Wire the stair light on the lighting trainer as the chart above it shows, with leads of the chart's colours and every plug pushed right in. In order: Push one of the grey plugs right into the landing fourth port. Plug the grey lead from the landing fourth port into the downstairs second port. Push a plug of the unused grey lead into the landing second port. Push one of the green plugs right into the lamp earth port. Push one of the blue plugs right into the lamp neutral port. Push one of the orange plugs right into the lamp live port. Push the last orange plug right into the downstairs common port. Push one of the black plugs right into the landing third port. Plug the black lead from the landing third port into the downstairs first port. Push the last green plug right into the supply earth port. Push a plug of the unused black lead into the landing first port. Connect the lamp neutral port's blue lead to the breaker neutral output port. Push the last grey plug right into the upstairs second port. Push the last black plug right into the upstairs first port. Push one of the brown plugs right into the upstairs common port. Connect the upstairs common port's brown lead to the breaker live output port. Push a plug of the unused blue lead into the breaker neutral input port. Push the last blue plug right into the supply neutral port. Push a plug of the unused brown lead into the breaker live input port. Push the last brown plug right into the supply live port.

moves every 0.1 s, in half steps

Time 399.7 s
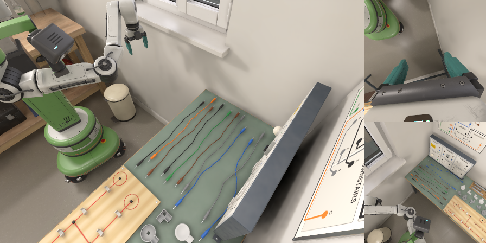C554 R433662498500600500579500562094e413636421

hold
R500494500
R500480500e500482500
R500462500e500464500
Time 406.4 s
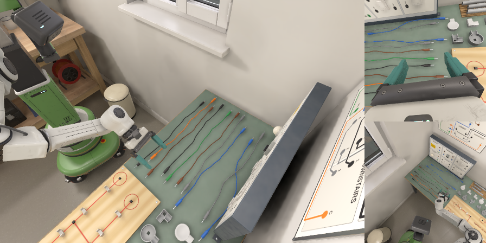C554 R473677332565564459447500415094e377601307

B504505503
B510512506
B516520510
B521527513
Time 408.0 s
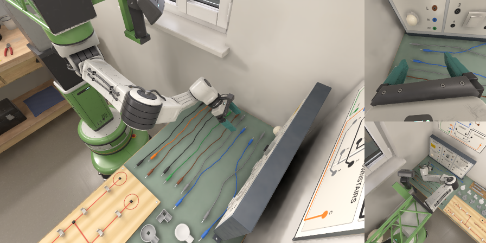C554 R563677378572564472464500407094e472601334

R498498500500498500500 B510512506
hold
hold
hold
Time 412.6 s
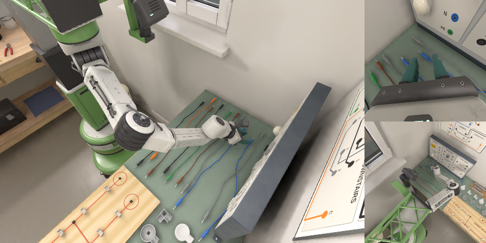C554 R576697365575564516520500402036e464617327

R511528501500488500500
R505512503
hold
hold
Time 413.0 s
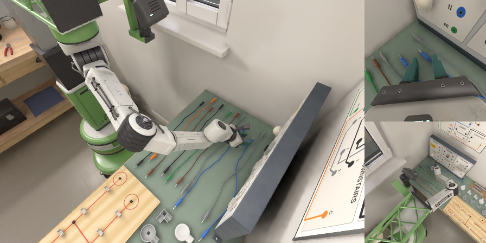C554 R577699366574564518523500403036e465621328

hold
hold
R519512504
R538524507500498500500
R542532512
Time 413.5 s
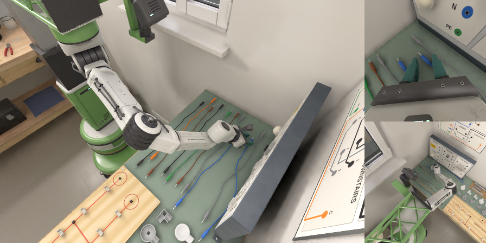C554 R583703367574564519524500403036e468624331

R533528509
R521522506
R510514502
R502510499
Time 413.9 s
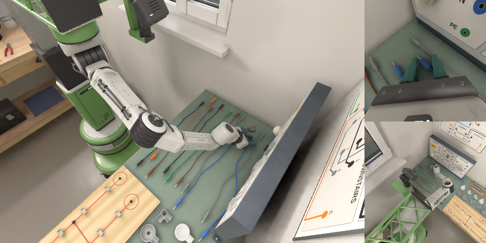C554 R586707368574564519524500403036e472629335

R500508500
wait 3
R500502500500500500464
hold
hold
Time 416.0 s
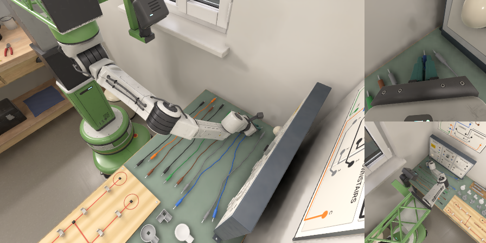C554 R598706387572564527535500407010e484628347

R517514523500496500500
R506508508
R503504503500498500513
hold
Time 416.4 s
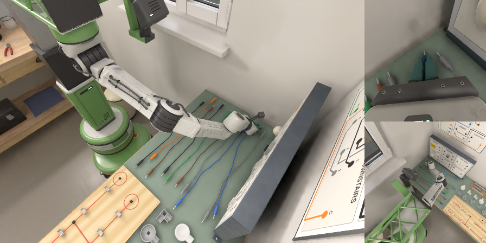C554 R599708389571564528537500407010e486630351

R500500500
hold
hold
hold
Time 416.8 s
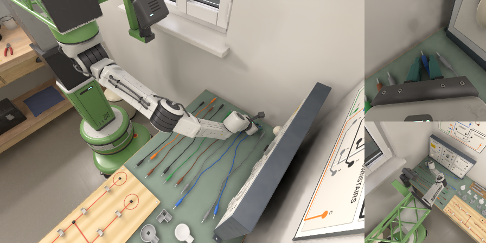C554 R599708389571564529537500407023e486630351

R489484496500506500515
R477466488500512500500
R463438468500520500500
R457430450500528500500
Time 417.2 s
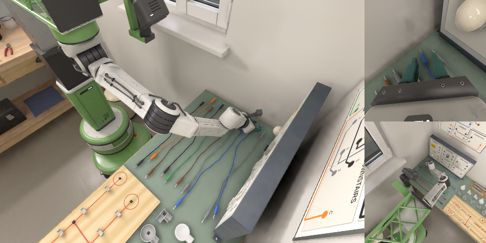C554 R594699384574564520526500404038e483623344

R479458444500528500500
R508502451500524500500
R520524470500516500500
R514522488
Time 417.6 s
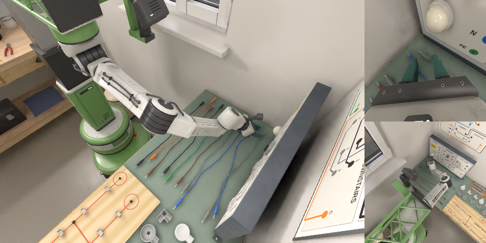C554 R594698376576564509512500401038e481619342

R507512499
R504506502
hold
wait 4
R501498502
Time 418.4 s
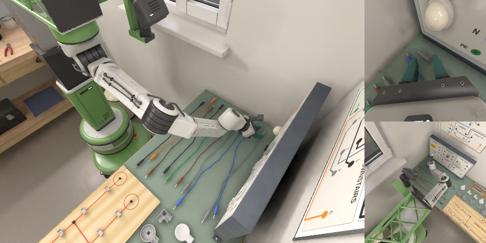C554 R595700376576564509512500401038e482621343

hold
R498498501
hold
hold
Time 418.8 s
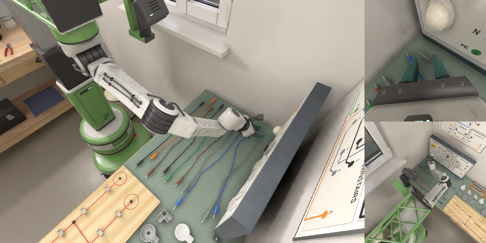C554 R595700376576564509512500401038e482621343

R518512500500492500497
R535524502500484500497
R538530505500482500500
R528528505500486500500
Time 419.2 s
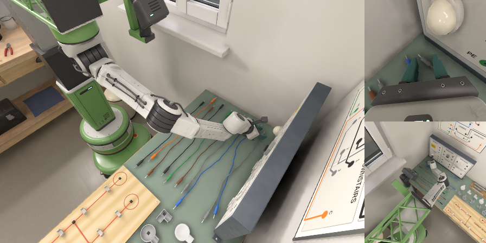C554 R601704376575564516521500402038e485626348

R517524504500492500500
R507518502
R501508502
hold
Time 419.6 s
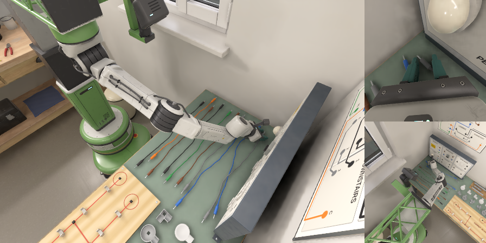C554 R603708377574564519524500403035e486631351

hold
R500500500500500500465
hold
hold
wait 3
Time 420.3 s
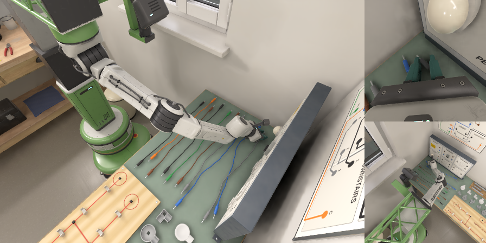C554 R603708377574564519524500403020e486631351

hold
hold
hold
hold
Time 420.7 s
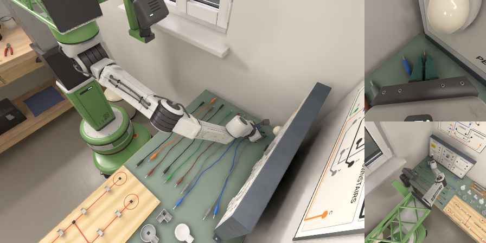C554 R603708377574564519524500403010e486631351

R492488506
R481472518
R460452539500502500500
R438444563500506500500e481438459
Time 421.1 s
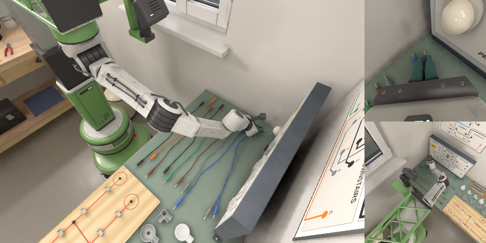C554 R597701383575564518523500403010e484624347

R419448584500508500500
R409458597500510500500
R406466603500512500500
R402470598500516500500
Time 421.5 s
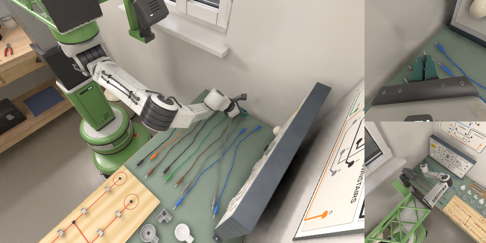C554 R578692403576564512515500401010e482615342

R394468573500524500500
R392468533500532500500
R421476459500538500500
R458486391500542500500e464486460
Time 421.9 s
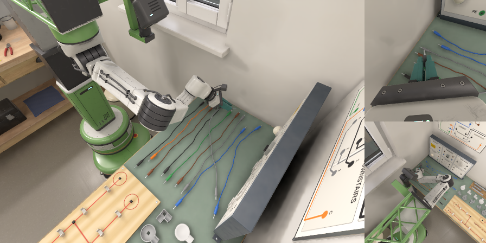C554 R559686403577564493491500400010e481612340

R490492354500548503500
R505494351498550501500
R520498353500552500500
R529500355500554500500
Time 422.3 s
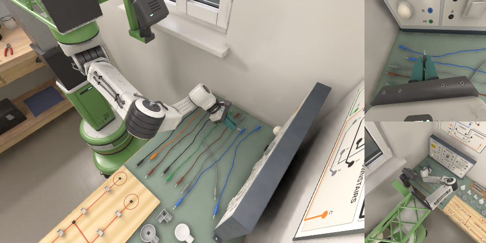C554 R561686371569564467456500410010e473610333

R541504366500548500500e500506500
R550506382500538500500e509508508
R552510407500524500500e512510511
R548510433499512498500e517510514
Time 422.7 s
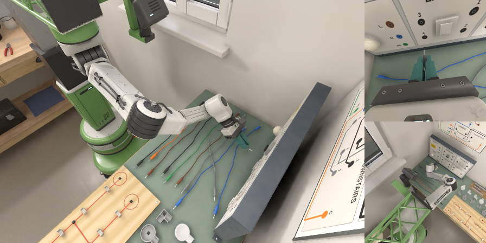C554 R571687348558565451436500424010e474611333

R537508461499504498500e512512511
R526504481e511506509
R514502491e503506503
Re500504500
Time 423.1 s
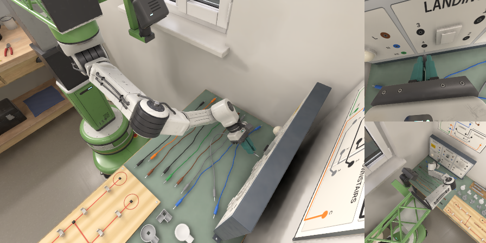C554 R576688344558564450435500424010e475613335

hold
R500498500
hold
hold
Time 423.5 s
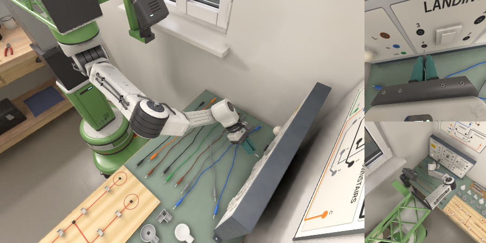C554 R576688344558564450435500424010e475613335

hold
hold
hold
hold
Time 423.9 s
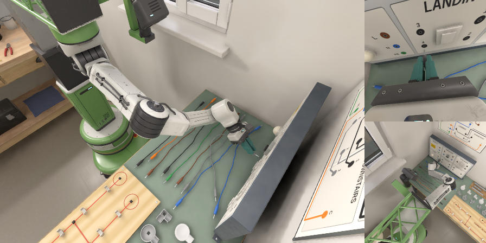C554 R576688344558564450435500424010e475613335

hold
R505500493
R511500485
R516500484
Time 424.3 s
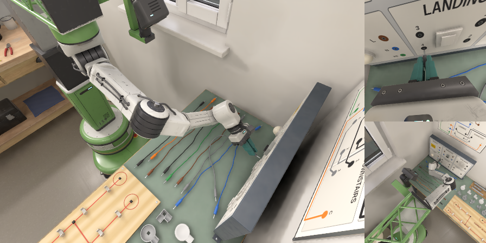C554 R578689342558564450435500424010e475613335

R517500486
R517498486
R520498483
R521498482
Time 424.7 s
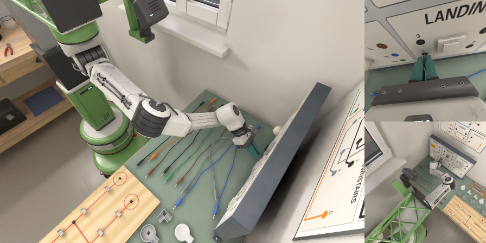C554 R581689339558565450435500424010e477614336

R521498482
R518498485
R514496488499500498500
R509498492
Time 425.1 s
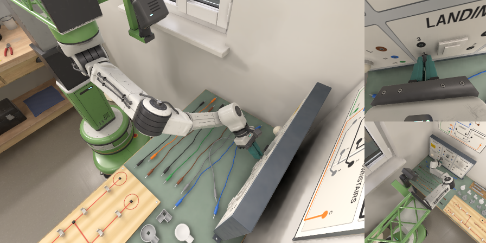C554 R582689338557566451435499424010e477614337

R503498497
R500498500
R498498501
hold
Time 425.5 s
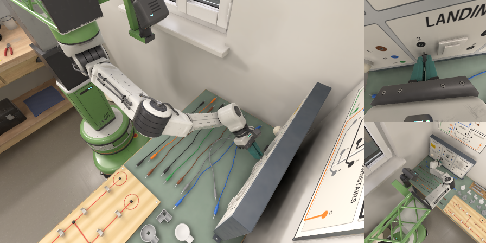C554 R582689339558565450435500424010e477615337

hold
R498496501499500498513
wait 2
R498496501500500500500
hold
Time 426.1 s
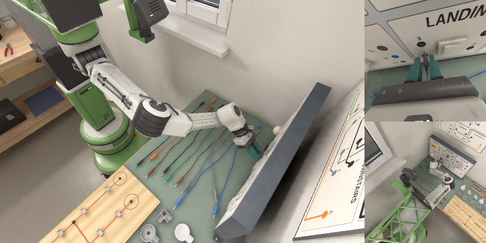C554 R582688339558564450435500424023e477614337

hold
R495494504
R486486512
R466470518e483470483
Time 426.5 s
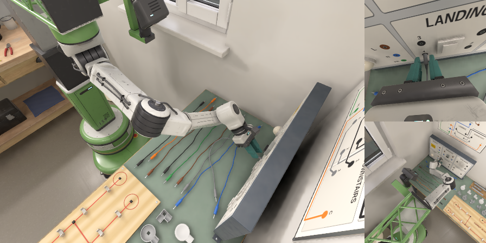C554 R580687340558564450435500424023e476613336

R437458524e470454470
R408460509500506500500
R386480483500518500500
R377498460500530500500
